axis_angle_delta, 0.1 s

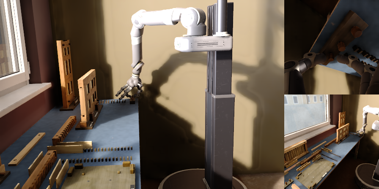R 448 -527 37, 20 -22 -95, 86 50 6, 24, tips 0 -25 158, 30 124 157, 0 23 160, -30 124 157. Base. Camera 423 1704 529, -2 -98 -21, -100 3 -4

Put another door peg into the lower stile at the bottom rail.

position: 0.0 0.0 0.0; gripper: 1.4; thumb: 0.0 0.5 0.0; index: 0.0 0.0 0.0; middle: 0.0 -0.5 0.0; ring: 0.0 0.0 0.0
base: 0.0 0.0 0.0
